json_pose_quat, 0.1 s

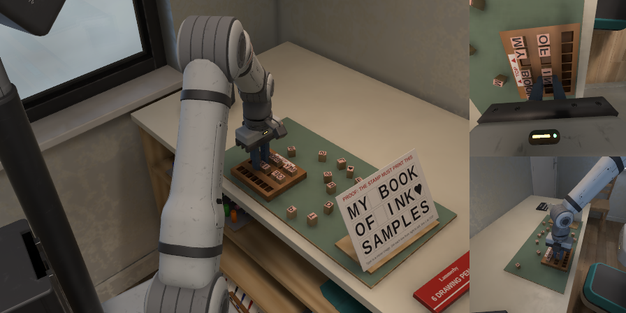R 441 392 46, 0 0 -100, -99 -14 0, 18. Camera -80 -481 876, 36 70 -62, 86 -51 -8
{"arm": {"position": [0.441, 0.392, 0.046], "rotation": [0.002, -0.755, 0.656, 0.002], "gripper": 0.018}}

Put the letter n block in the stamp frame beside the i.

{"arm": {"gripper": 0.030}}
